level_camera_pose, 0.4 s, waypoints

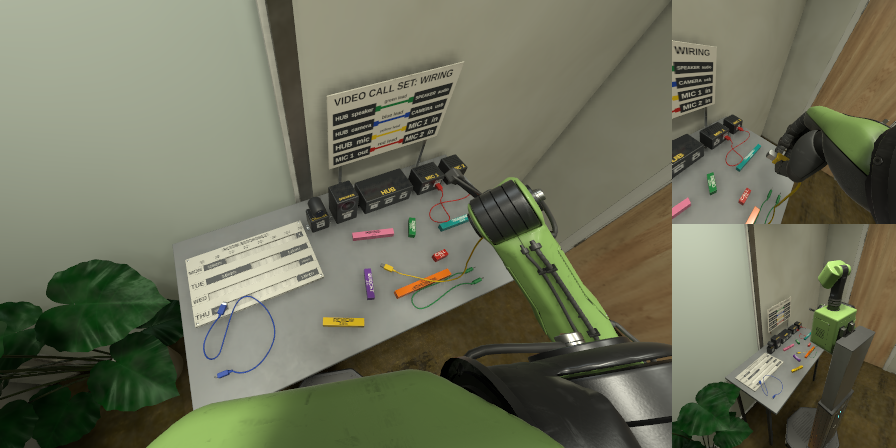R 300 470 340, 0 95 30, 83 -17 53, 7, tips 14 35 124, 23 57 125, 5 57 125, -10 43 55. Base. Head -9 57. Camera 845, 0 84 54, 100 0 0
R575618335500595530583483553007t500500500i500500500m500500500r500500500 B500500500 E500500

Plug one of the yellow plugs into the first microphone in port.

R583650335510599500564494576000t502520493i498491497m500490495r500500501 E501500
